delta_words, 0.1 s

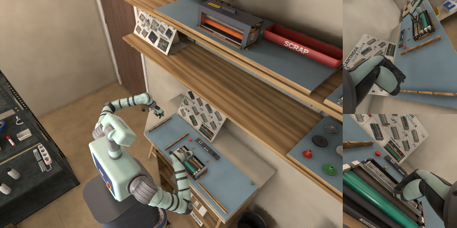R 89 1349 792, 11 99 12, 79 -16 59, 0, tips 13 33 104, 18 43 105, 4 44 105. L -128 1267 1110, 0 100 0, -96 0 28, 0, tips 18 -37 68, 14 -40 105, 5 -36 63. Base. Camera 1418, -2 74 67, 100 3 0

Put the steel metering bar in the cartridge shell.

R down 3t502513495i499491496m500496498 L right 0 tipaway 0t501500501i500500500m500500500 B500500500
